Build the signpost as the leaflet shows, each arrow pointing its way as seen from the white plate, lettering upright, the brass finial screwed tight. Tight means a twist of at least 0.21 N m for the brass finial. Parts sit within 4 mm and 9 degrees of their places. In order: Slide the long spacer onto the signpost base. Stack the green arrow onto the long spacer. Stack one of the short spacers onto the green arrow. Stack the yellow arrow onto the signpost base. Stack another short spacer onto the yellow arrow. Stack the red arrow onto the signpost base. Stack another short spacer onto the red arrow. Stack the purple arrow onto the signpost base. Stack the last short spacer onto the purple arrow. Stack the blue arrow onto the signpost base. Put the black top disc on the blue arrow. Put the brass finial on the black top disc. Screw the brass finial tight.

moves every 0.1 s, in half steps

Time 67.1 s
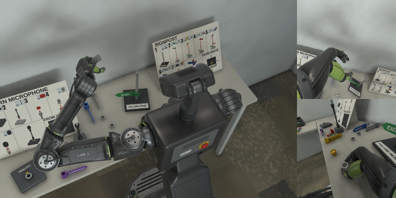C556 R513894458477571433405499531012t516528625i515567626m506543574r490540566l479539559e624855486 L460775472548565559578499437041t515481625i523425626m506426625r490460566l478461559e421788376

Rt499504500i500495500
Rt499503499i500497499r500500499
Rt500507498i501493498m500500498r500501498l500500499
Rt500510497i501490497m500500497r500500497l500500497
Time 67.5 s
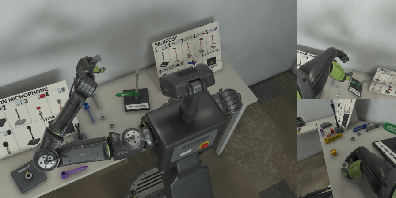C556 R513894458477571433405499531011t516529624i516565625m506543573r490540565l479539558e624855486 L460775472548565559578499437041t515481625i523425626m506426625r490460566l478461559e421788376

Ri501491497m500500497r500500497
Rt500510497i501490497m500500497r500500497l501500497
Rm500500497r500500497
Rm500500497r500500497l501501498
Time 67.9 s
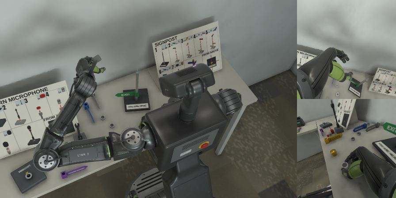C556 R513894458477571433405499531010t516529624i515565625m507543569r490540561l479540555e624855486 L460775472548565559578499437041t515481625i523425626m506426625r490460566l478461559e421788376

Rm500500497r500500497l500500498
R502492502
R503476503500502500500m500500497r500501497l500500498
R506454515500504500500t500506499i501493499m500500497
